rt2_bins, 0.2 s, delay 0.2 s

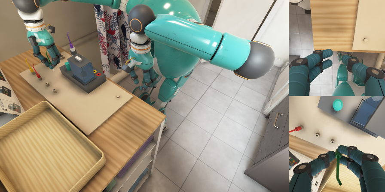R 596 -61 999, 8 6 -99, -66 75 -1, 3, tips 0 -11 145, 12 10 146, -12 9 146. L 375 263 1015, -1 0 -100, 22 -98 0, 17, tips 0 18 146, 12 -16 147, -12 -16 146. Base. Camera 646 604 1451, -43 -49 -76, -78 62 4

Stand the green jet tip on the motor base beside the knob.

0 94 127 143 128 127 128 255 128 129 127 128 127 127 128 128 128 128 128 128 128 128 128 220 128 128 128 128 128 128 128 128 128 128 128 128
